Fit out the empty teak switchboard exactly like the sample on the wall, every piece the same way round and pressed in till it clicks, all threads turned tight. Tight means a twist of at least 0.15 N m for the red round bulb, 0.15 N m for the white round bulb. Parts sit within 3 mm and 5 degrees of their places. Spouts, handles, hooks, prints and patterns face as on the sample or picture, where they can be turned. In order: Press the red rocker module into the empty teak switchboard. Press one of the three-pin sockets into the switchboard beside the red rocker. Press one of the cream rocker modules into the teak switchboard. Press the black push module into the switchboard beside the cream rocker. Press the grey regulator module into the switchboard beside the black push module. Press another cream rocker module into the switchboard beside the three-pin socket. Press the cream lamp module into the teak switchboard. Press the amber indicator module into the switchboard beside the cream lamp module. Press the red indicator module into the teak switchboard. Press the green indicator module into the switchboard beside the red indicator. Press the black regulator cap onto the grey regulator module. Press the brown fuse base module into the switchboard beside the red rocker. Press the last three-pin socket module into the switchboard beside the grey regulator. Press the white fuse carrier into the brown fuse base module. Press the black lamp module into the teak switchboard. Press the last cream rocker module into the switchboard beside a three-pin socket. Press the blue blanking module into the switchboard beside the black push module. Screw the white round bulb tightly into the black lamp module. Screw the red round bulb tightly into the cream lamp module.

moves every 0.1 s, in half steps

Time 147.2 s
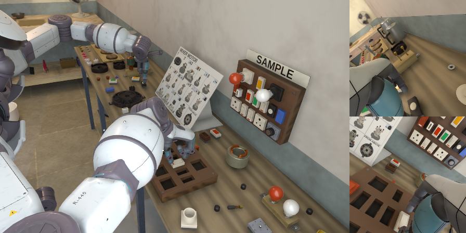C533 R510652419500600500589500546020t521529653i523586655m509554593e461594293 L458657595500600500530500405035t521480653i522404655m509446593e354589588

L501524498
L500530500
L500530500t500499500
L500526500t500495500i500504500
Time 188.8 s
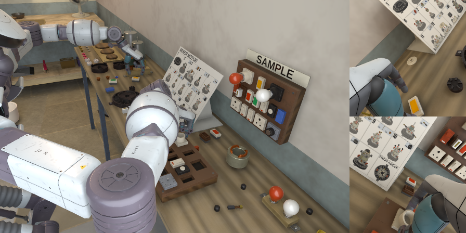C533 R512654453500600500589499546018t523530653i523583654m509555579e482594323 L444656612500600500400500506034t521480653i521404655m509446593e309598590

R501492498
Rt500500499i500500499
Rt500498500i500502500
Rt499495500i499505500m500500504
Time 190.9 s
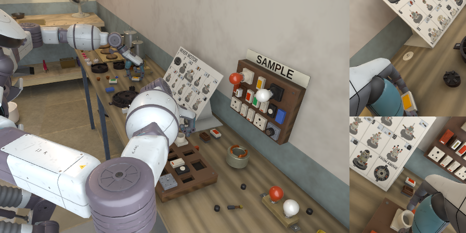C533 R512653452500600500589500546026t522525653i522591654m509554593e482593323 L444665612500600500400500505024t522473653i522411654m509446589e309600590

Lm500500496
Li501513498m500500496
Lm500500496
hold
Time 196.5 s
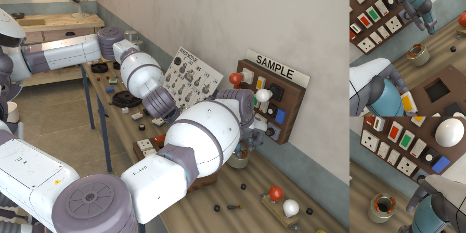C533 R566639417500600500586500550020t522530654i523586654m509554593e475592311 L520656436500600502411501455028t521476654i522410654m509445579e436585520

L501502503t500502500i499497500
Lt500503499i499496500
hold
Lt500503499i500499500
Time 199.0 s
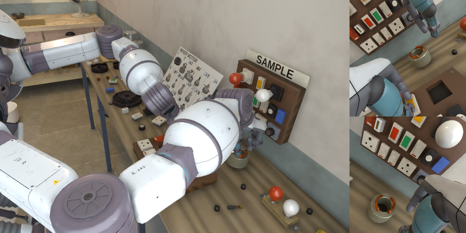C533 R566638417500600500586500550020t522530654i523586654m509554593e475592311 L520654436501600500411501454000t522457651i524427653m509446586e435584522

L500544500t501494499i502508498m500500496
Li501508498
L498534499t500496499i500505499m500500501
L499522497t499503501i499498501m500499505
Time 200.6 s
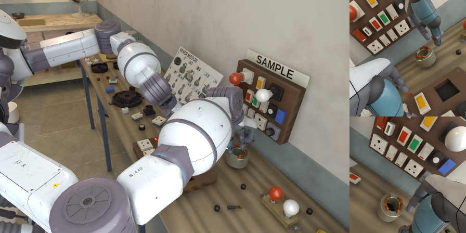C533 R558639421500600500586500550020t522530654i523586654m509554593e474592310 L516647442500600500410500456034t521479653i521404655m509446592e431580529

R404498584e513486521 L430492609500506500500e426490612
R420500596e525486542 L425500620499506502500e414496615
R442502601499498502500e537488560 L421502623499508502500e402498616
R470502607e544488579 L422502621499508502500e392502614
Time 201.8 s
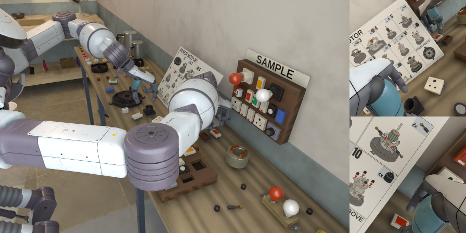C533 R552655477499600499586501551020t522530654i523586654m509554593e493594353 L469647515500600500405500470034t521480653i521404655m509446592e359584587

L419498617499506502500e346526530
L420502620499506502500e344526521
L422502621499508502500
L422500621500508500500
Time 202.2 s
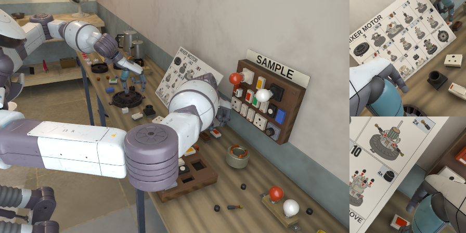C533 R552656477500600500586500551020t522530654i523586654m509554593e493594353 L452646539500600500403500475034t521480653i521404655m509446592e327589591

L420500620500506500500
L420500620502506501500
L420500620501506503500
L422502621499506502500
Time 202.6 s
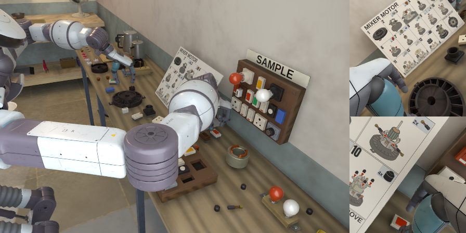C533 R552656477500600500586500551020t522530654i523586654m509554593e493594353 L436646563500600500402500480034t521480653i521404655m509446592e299596588

L422500621499508502500
L422502621500508500500
L422506616502506501500
L432526603502506501500
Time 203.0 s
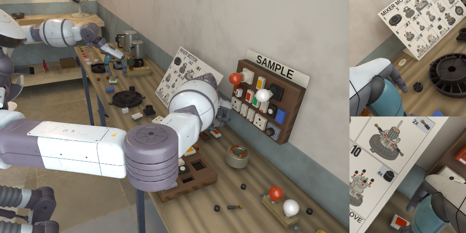C533 R552656477500600500586500551020t522530654i523586654m509554593e493594353 L420647587500600500401500485034t521480653i521404655m509446592e280601582

L446544583e459514479
L466548553e476514489
L482538527499502502500
L494518508
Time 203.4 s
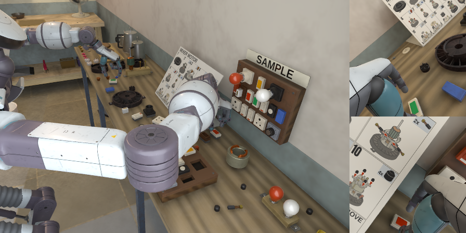C533 R552656477500600500586500551020t522530654i523586654m509554593e493595353 L412655600500600499401500487034t521480653i521404655m509446592e274603579

L499506502
hold
hold
R499506502 L500500500
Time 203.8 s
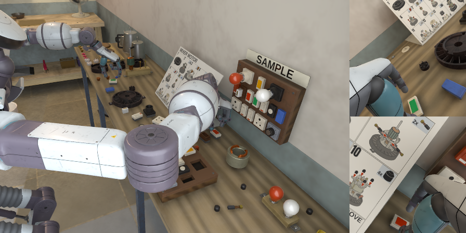C533 R552656477500600500586500551020t522530654i523586654m509554593e493595353 L411656600500600500401500488034t521480653i521404655m509446592e274603579

R499512502
R498520499
R498526499
R500530500
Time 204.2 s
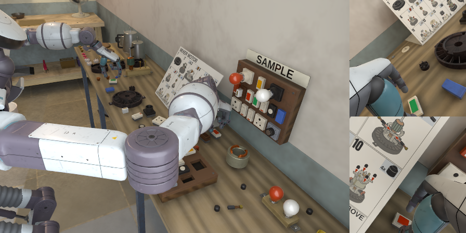C533 R552659477500600500586500551020t522530654i523586654m509554593e493596353 L411656600500600500401500488034t521480653i521404655m509446592e274603579

R500530500t500504499
R500524500t500507499i500496500
R500516500
hold
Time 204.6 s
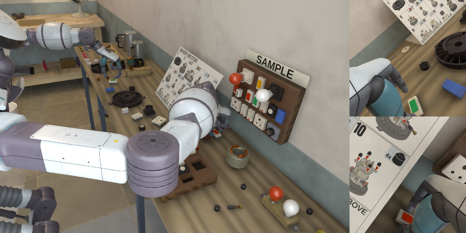C533 R552664477500600500586500551013t522535653i523584655m509554593e493599353 L412656600500600500401500488034t521480653i521404655m509446592e274603579

Rt499503500i500496500
hold
Rt500499500i500501500
Rt501503499i501497499m500500499
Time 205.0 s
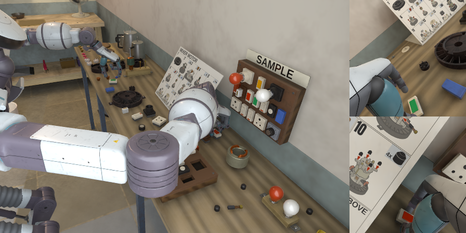C533 R552664477500600500586500551011t521537653i523582655m509554593e493599353 L411656600500600500401500488034t521480653i521404655m509446592e274603579

R500492500t501508498i501491498m500500496
R498478499500498500500t501513497i502487497e499484497
R494448495500494500500m500500496e497472492
R485422489500486500500t501513497i502488497m500500496e494464480
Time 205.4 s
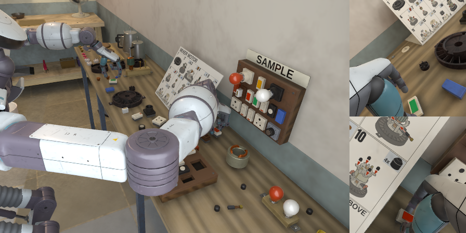C533 R552660477500600500585500552008t521538653i523580654m509554589e493596352 L412656600500600499401500488034t521480653i521404655m509446592e274603579

R462404472500470500500m500500496e485464450
R440408453500450500500m500500496e477476420
R420428434502432501500m500500496e468490400 Le498502499
R405460423501420503500e463508396
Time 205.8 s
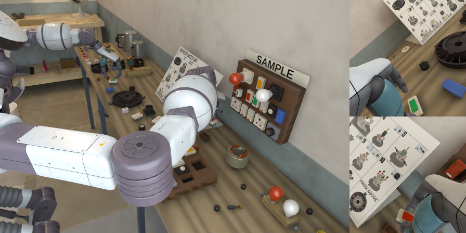C533 R541643468501600499565500576008t521539653i524580654m509554584e489591338 L411656600500600499401500488034t521480653i521404655m509446593e274604579

R400478419501414503500m500500496e461518402
R396496419501412503500e463528416
R396500419501412503500e463528425
R398502420499414502500m500501498e471528443
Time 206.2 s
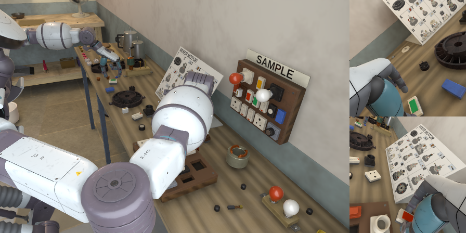C533 R520640452502600500510500600008t521539653i524580654m509554580e481595320 L411656600500600499401500488034t521480653i521404655m509446593e274603579

R404506425498418504500e475524454
R415518436498426504500e483522470
R438538453498446504500e488522482
R459562469498466505500e492524488
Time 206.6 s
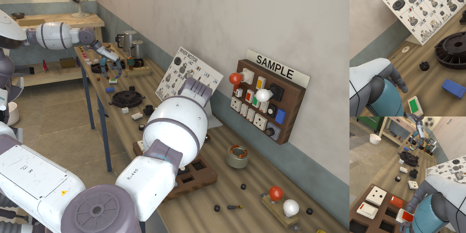C533 R503643439502600501461500592009t521539653i524580654m509555579e476600312 L411656600500600500401500488034t521480653i521404655m509446593e274603579

R481558485498484505500
R494540495
R498520499
hold
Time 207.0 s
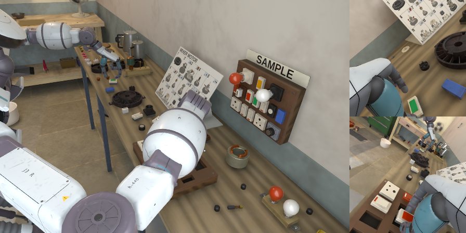C533 R500652437500600500454500589009t521539653i524580654m509555579e476603311 L412656600500600499401500488034t521480653i521404655m509446593e274602579

hold
R503502499500502500500
R503506499500504500500
R501510498500506500500
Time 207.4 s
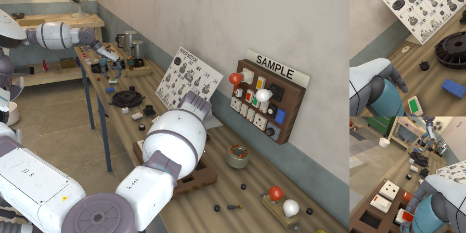C533 R501653437500600500456500590009t521539653i524580654m509555579e475603311 L411656600500600500401500488034t521480653i521404655m509446593e274602579

R501512498
R501514498
R500514500
R500512500
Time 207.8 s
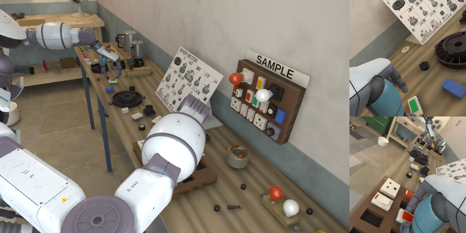C533 R501656436500600500457500590009t521539653i524581654m509555579e475604310 L411656600500600500401500488034t521480653i521404655m509446593e274602579

R500510500t502509498i501490498
R500506500t500503499i500497499
Rt500499500i500501500
hold
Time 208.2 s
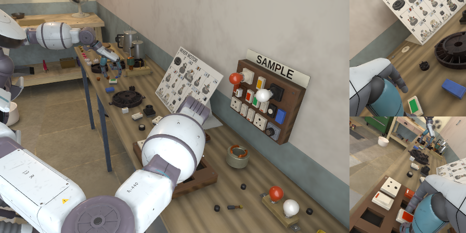C533 R501657436500600500457500590011t521537653i523582655m509555579e475605310 L411656600500600500401500488034t521480653i521404655m509446593e274602579

Rt500499500i500501500
Ri500501500
Rt500498500i500503500
Rt500498500
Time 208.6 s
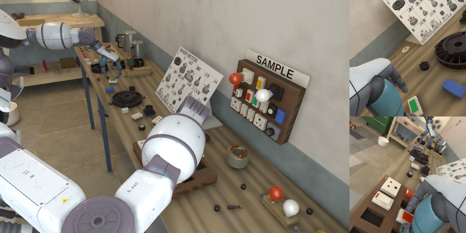C533 R501657436500600500457500590013t521536653i523583654m509555579e475605310 L411656600500600500401500488034t521480653i521404655m509446593e274602579

Ri500503500
hold
hold
R500498500t500498500i499500500m500499505
R500494500i499499500m500498509
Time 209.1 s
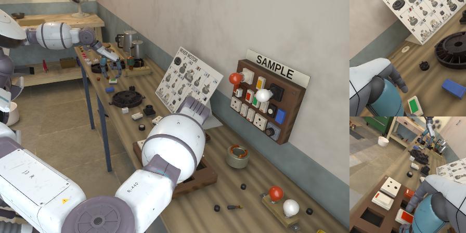C533 R501657436500600500457500590016t521534653i523585654m509555581e475605310 L411656600500600500401500488034t521480653i521404655m509446593e274602579

R500484500t500498500m500499511
R500478500
R500478500m500501505
R500484500500504500500t500501500i500499500m500501504
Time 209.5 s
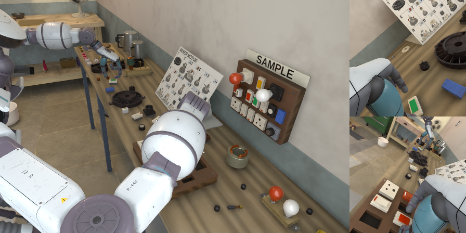C533 R501653436500600500457500590016t521532653i523585655m509554591e475604310 L411656600500600500401500488034t521480653i521404655m509446593e274602579

R500492500500528500500t500504500i500496500e486488478
R500498500500556500500e472484459
R499500497500572500500t500504500i500496500
R498498499500574500500t500503500i500496500
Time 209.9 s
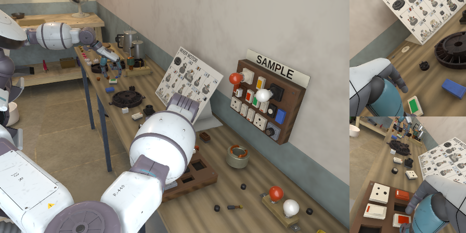C533 R501652436500600499494501600011t521537653i523581655m509555593e471601305 L411656600500600500401500488034t521480653i521404655m509446593e274603579

R500498500500574500500t500503500i500496500
R500502500500574500500t500499500i500499500
R499502502501574498500t501503499i501496499m500500499
R499500502501574498500t500500501i500499500m499500500e499490502
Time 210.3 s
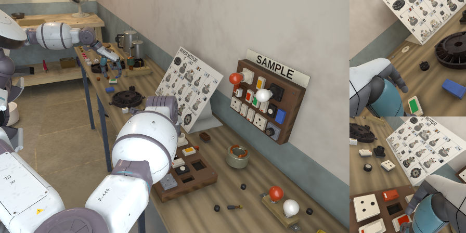C533 R501652437499600500545501590007t521539653i524577654m509555593e468600300 L411656600500600499401500488034t521480653i521404655m509446593e274603579

R500498500501576498500t500501500i500499500
R500500500499576497500t501505499i501495499m500500498
R500502500498574499500t500501500i500500501m500499500
R501502503498570499500t500503500i500498500e534494541
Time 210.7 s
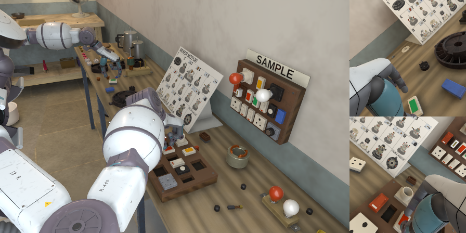C533 R501652436499600501583500555003t522541653i524575655m508554592e470599304 L411656600500600500401500488034t521480653i521404655m509446593e274603579

R502500501498546499500t500506499i500495499m500500498
Rt500499500i500501500m500501500
R500500500
R498506499m500500502
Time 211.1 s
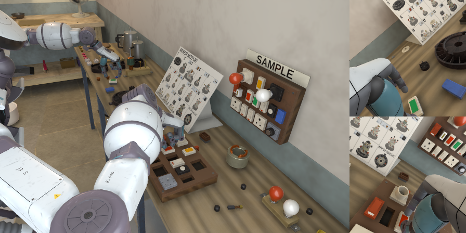C533 R501652437500600500590500543003t522541653i524575655m508555592e474599308 L411656600500600500401500488034t521480653i521404655m509446593e274604579

R500512500
R500518500
R500522500
R498530499
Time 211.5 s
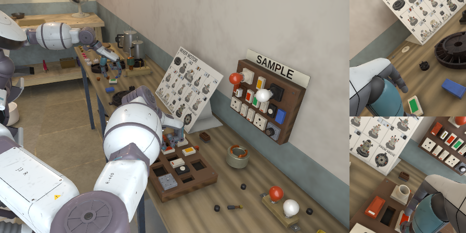C533 R501653437501600500590499543005t521540653i524576655m508554593e474599308 L411656600500600500401500488034t521480653i521404655m509446593e274603579

R501538498
R501542498
R501544498t501504500i500497500m500500499
Rt501506499i501495499m500500498
R501536498t501504499i501497499
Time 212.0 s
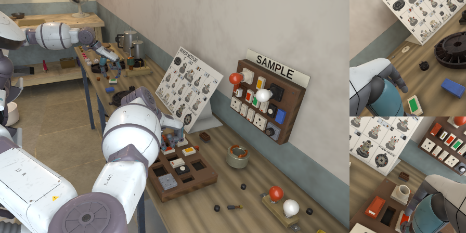C533 R501653437501600501590498543005t521540653i524576655m508555592e473600308 L411656600500600500401500488034t521480653i521404655m509446593e274603579

R501524498t501500500i500501500m500499500e502498505
R501508498t500495500i499506500m500500501
R500496500t500490501i498510501
R500492500t500488501i498514501m500500501
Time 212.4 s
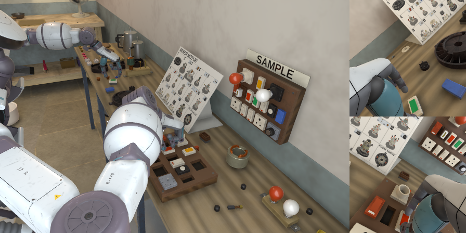C533 R501653437500600500590500543010t521536653i523579654m508554592e473599308 L412656600500600499401500488034t521480653i521404655m509446593e274603579

R500494500t500492500i498512500
Rt500497500i499503500
Ri500499500
Rt500501500i500497500
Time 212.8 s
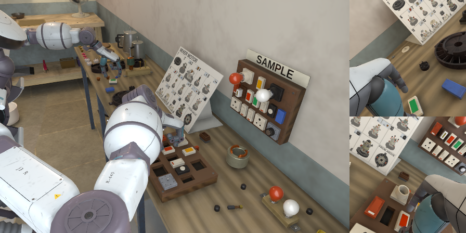C533 R501653437500600500590500543022t521529653i522588655m509554593e474599308 L411656600500600500401500488034t521480653i521404655m509446593e274603579

L500506500
L500512500
L500520500501498498500
L500526500
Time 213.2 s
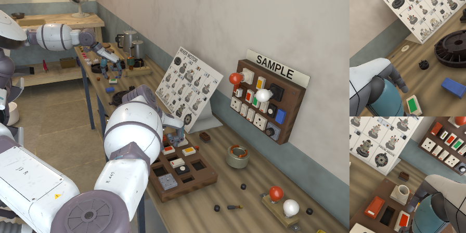C533 R501653437500600500590500543021t521529653i522587655m509554593e474599308 L412659600500600500401500487034t521480653i521404655m509446593e274603579

L498530499
L500528500t500497500i500503499
L500522500t500494500i501506500
L500516500t500494500
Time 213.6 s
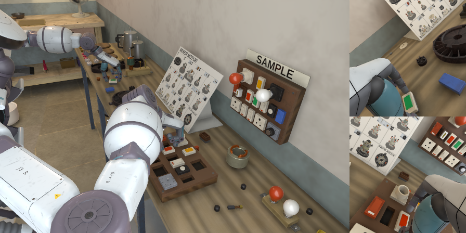C533 R501653437500600500590500543021t521529653i522587655m509554593e474599308 L412664600500600500401500487029t522476653i522408655m509446592e274603579

Lt500495500i501505500
Lt500496500i501506500
Lt500498499i500505499
L500502500t501493499i501509499m500500497
R500498500t500498500i500502500 L500500500t501487497i501514497m500501496
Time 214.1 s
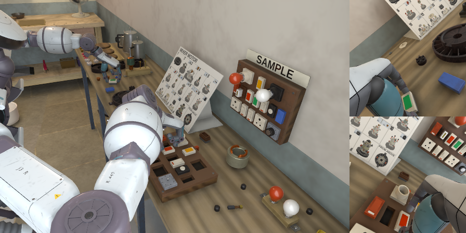C533 R501653437500600500590500543021t521529653i522587655m509554593e474599308 L412664600500600500401500487026t522475653i522411655m509446592e274603579

R503490499t500495500i499505500 L500492500t501486497
R510476493t500492500i499508500 L501478498t501485497i502514497m500500496
R528458482500496500500i499506500 L503450493m500500496
R548448467500492500500 L511424481m500500496
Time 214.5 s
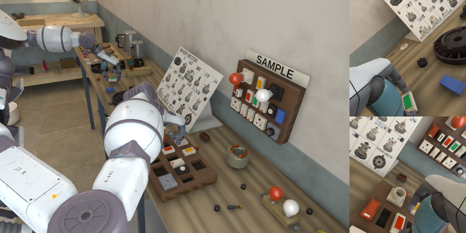C533 R502649436500600500590500544029t521524653i522593655m509554593e473598307 L412662600500600500401500487024t522473653i522412655m509446587e274603579

R576460446500488500500e465490456 L524414456501498503500m500500496e507494503
R597478434501484498500e459496449 L540424430501496503500
R610494424503482499500 L556450404499494502500m500500496
R615500424502480501500 L563478388500494500500
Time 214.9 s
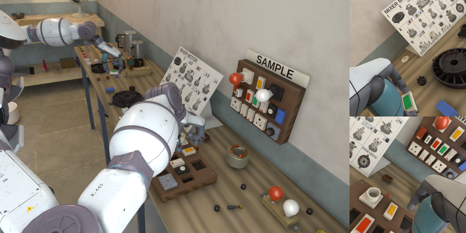C533 R518642425500600499585500552032t521521653i521594655m509554593e465597298 L417646590500600501401500485024t522473653i522412655m509446583e280601582

R615502424500480500500 L566496381500494500500
R614500426501482498500 L567500379500494500500m500499498
R613500423501482498500e491500490 L567500379498494499500e594482531
R614500421501482498500 L566500376498494499500e602480526
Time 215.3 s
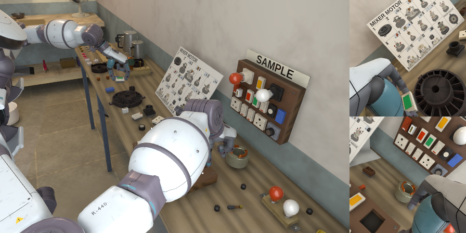C533 R544642408499600500576501565032t521521653i521594655m509554593e462598295 L432645562499600500402500480024t522473653i522412655m509446579e296599588

R614500421501482498500 L565498378498494499500m500499499e615478523
R613500423501482498500 L565502378500494500500e627482519
R613500423499480497500 L567502379500494500500e637480513
R612500425499480497500 L567500379498492499500e648478502
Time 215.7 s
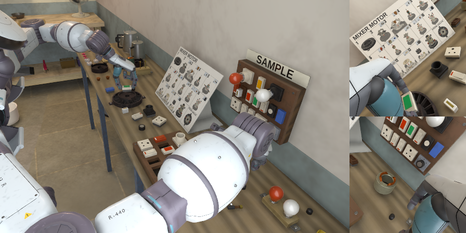C533 R567642392499600500567501574032t521521653i521594655m509554593e466599298 L445645537499600500403500475025t522473653i522412655m509445579e321595592

R612500425499482497500 L565500378498492499500e652476493
R606504429499484497500 L565500378500494500500e659480483
R590500440499486497500 L565500378501494498500e659480472
R569502452499488497500 L565500378501494498500e660482460
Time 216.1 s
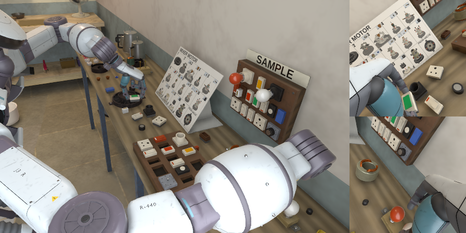C533 R588642378499600501557500582032t521521653i521594655m509554593e474599309 L459645513500600500405500470025t522473653i522412655m509445579e353590589

R543502471499492497500 L565500378501494498500e659484448
R521504487 L565498378498494499500e652484439
L563502377498492499500e648488428
R501500498 L565498378500494500500e641486418
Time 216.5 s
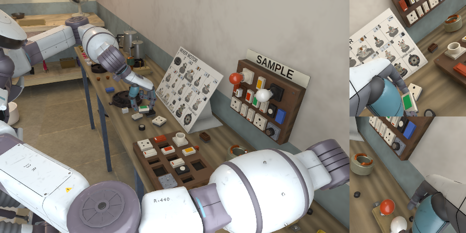C533 R594643374500600501554500584032t521521653i521594655m509554593e478599314 L472645488500600500406500465025t522473653i522412655m509445579e385587577

R500500500 L565500378500494500500e635488409
L565498378501494498500e624488404
L563500377501492498500e615492398
L565500378501492498500e607494392
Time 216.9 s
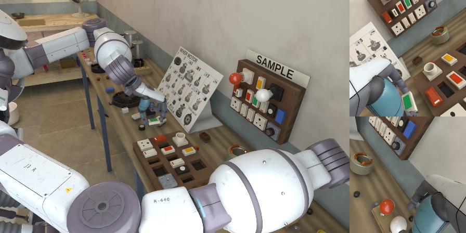C533 R595643374500600500554500584032t521521653i521594655m509554593e477599314 L485644463499600500408500461025t522473653i522412655m509445579e411585557

L564502380499494497500e597496385
Re502506501 L564504382498494499500e588502386
L560500389499494497500e575502391
L550508402500494500500e563510397
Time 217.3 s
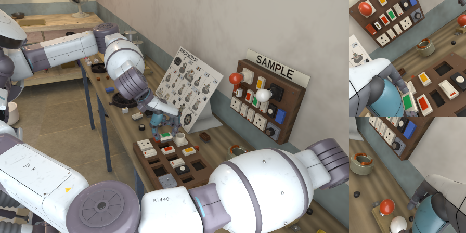C533 R594644374500600500554500584032t521521653i521594655m509554593e478600314 L498645439499600500410499456025t522473653i522412655m509445579e429585533

L538518429e542510425
L524532456499498497500e525514454
L507546484
L503534497
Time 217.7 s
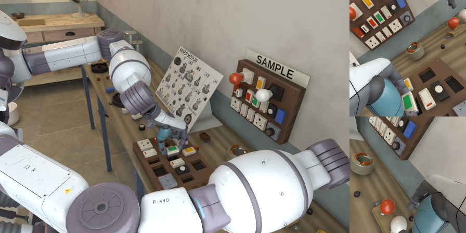C533 R594643374500600500554500584032t521521653i521594655m509554593e478600314 L504651428500600500411500454025t522473653i522412655m509445579e436588522

L501518503
hold
L500500500
hold
